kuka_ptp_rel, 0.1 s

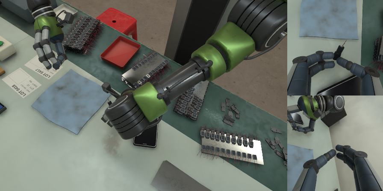R joints 35 -9 95 42 -101 -68, 452 -225 196, 62 76 -21, 46 -13 88, 0, tips 0 -6 144, 12 10 146, -12 10 147. L joints -24 13 59 37 -102 13, 410 -61 43, 0 -46 -89, -100 -2 1, 4, tips 0 12 129, 12 -11 131, -12 -7 130. Torso joints 747. Camera 637 151 621, -49 -25 -84, -56 82 9

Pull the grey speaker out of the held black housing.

L: PTP_REL {A1 0.53, A2 -0.40, A3 0.39, A4 1.39, A5 0.45, A6 -3.03}
L: GRIP(0.7)
